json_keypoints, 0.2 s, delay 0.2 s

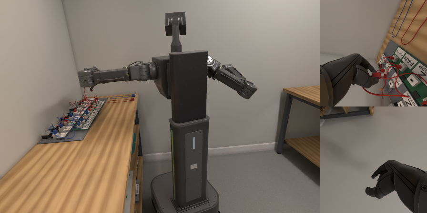R 344 -496 138, 51 -52 -68, 78 61 12, 17, tips 13 19 104, 13 60 105, 5 36 62, -8 34 55, -18 33 50. L 522 524 160, 22 48 -85, -97 23 -12, 2, tips 10 -31 103, 13 -53 106, 6 -38 53, -9 -36 47, -18 -35 43. Base. Camera -1012 463 526, 89 -29 -36, -33 -94 -6
{"right": {"points": [282.5, -432.9, 219.5, 329.9, -506.9, 135.9, 358.5, -484.5, 140.3], "thumb": [12.7, 19.1, 104.1], "index": [13.1, 60.1, 105.4], "middle": [5.2, 36.4, 61.8], "ring": [-8.2, 34.1, 55.4], "little": [-17.9, 32.6, 49.9]}, "left": {"points": [496.0, 466.4, 262.4, 511.4, 526.2, 159.0, 532.5, 521.3, 161.6], "thumb": [9.7, -31.3, 103.3], "index": [12.7, -53.2, 105.6], "middle": [5.8, -38.1, 53.1], "ring": [-8.8, -35.9, 47.1], "little": [-18.3, -35.0, 42.8]}, "base": [0.0, 0.0, 0.000]}

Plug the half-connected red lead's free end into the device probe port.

{"right": {"points": [282.6, -432.8, 219.5, 330.2, -506.8, 135.8, 358.5, -484.6, 140.2], "thumb": [12.7, 19.5, 104.1], "index": [13.1, 59.9, 105.4], "middle": [5.1, 36.5, 62.0], "ring": [-8.2, 34.2, 55.4], "little": [-17.4, 32.5, 49.3]}, "left": {"points": [512.5, 530.8, 175.3, 536.5, 619.1, 96.9, 555.8, 614.0, 99.6], "thumb": [11.0, -40.2, 100.5], "index": [13.8, -44.1, 103.1], "middle": [5.8, -38.1, 53.0], "ring": [-9.0, -36.2, 47.0], "little": [-17.7, -34.1, 43.4]}, "base": [0.2, -0.1, 0.000]}
